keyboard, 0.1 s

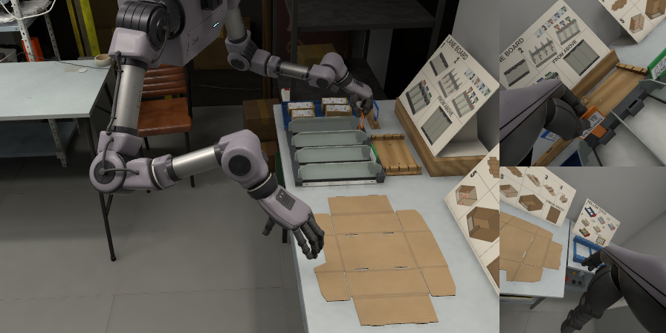R 73 746 756, 0 100 0, 93 0 -38, 96, tips 15 -12 123, 26 105 124, 5 106 125, -16 106 122, -40 102 103. L 389 905 1550, 11 99 1, -98 11 15, 0, tips 15 -41 123, 21 -54 126, 5 -52 125, -11 -49 122, -28 -49 109. Base. Camera 1016, -1 59 81, 100 2 0

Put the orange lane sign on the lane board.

L> f3 s1
